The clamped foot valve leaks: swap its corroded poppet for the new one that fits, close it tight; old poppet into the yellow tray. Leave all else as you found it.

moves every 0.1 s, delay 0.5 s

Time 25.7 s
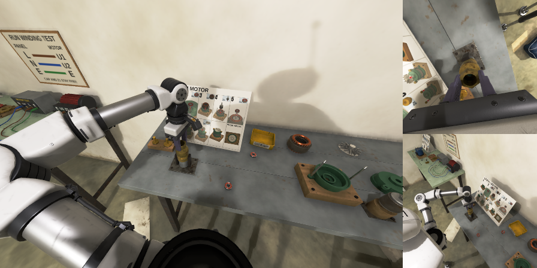C541 R481601345500600500469500405038e422549278

R499500498500439501500e500500500
R499500498500438501500e500498498
R499500498500438501500e499502500
R500500498500439501500e499502500
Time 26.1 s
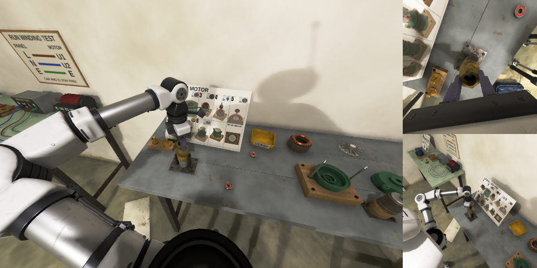C541 R481601345500600500555500416038e422549278

R500500498500439501500e499500499
R500500498500439501500e500498499
R500500498500439501500e500498499
R501500498500439501500e499502500
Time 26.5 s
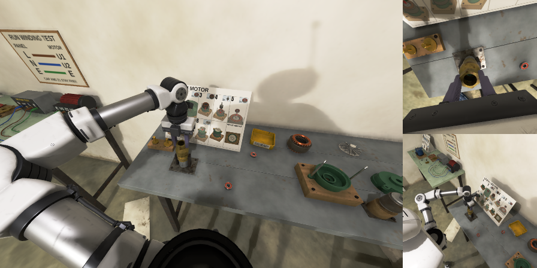C541 R481601346500600500598500479038e422549278

R501500498500438501500e500498499
R501500498500438501500
R501500499500443501513
R501500499500464501500
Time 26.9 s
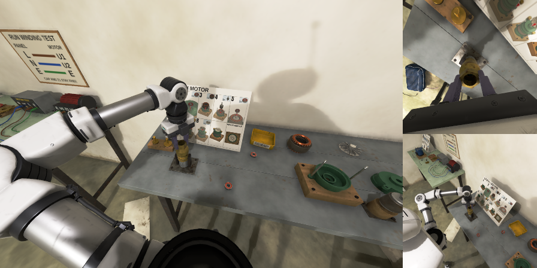C541 R481601346500600500570500572038e422549277

R501500499500486500500
hold
R500500500500504501500
R500500500500525501500e496512504
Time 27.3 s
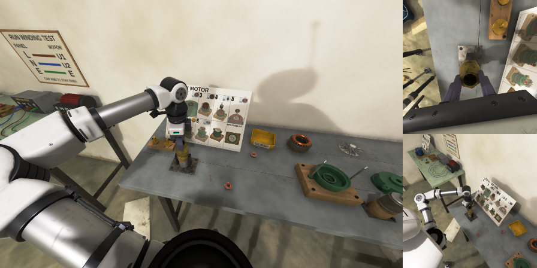C541 R481601345500600500498500600038e423547277

R500500500500547500500
R500500500500558500500
R500500500500559500500
R500500500500560500500e494525508
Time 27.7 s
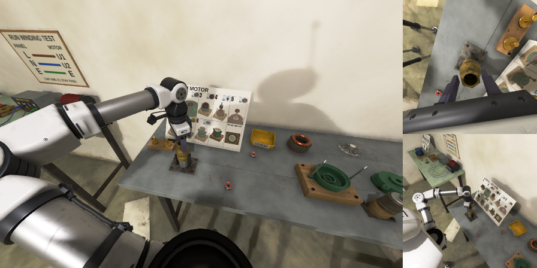C541 R481601345501600500456501590051e424543275

R500500500499560500500
R500500500499560500500e499510505
R500500501500559500500e500504502
R500500500500559500500e500502501
